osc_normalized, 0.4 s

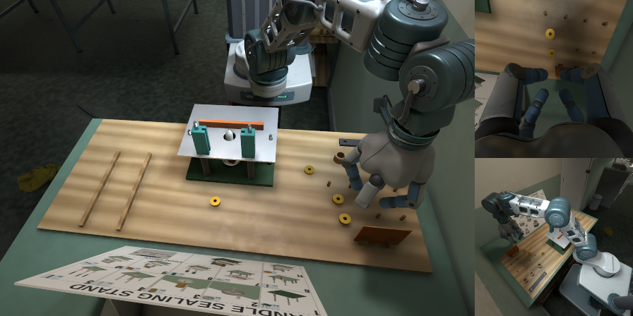R 636 240 1032, -1 0 -100, 65 76 -1, 35, tips 0 -27 157, 27 0 157, 0 27 157, -27 0 157. Base. Camera 927 31 1500, -61 -9 -78, -7 100 -6

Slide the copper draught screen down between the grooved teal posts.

[0.152, 0.283, -0.246, -0.001, 0.003, -0.186, 0.56, 0.000, 0.000, 0.000, 0.000, 0.000, 0.000, 0.000, 0.000, 0.000, 0.000, 0.000, 0.000, 0.000, 0.000, 0.000]
